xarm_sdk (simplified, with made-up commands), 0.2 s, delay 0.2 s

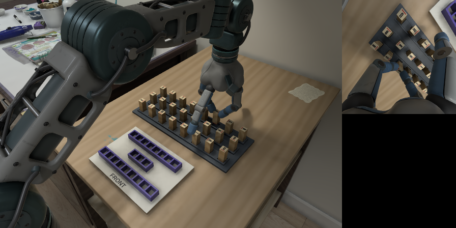R 695 -129 67, 0 0 -100, -1 100 0, 11, tips 0 -14 157, 113 0 147, 0 16 157, -113 0 147. Base. Camera 236 -398 499, 54 53 -65, 68 -73 -3
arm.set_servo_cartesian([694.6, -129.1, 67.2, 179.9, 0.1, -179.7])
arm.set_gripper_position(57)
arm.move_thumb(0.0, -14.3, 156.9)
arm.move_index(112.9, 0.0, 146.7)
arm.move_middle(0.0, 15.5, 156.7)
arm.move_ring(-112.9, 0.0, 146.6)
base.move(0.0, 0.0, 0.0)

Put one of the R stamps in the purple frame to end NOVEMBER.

arm.set_servo_cartesian([672.6, -130.4, 113.8, 180.2, -0.1, -190.3])
arm.set_gripper_position(0)
arm.move_thumb(0.0, -6.1, 152.6)
arm.move_index(101.4, 0.0, 153.5)
arm.move_middle(0.0, 2.1, 149.6)
arm.move_ring(-101.4, 0.0, 153.4)
base.move(0.1, 0.0, 0.0)
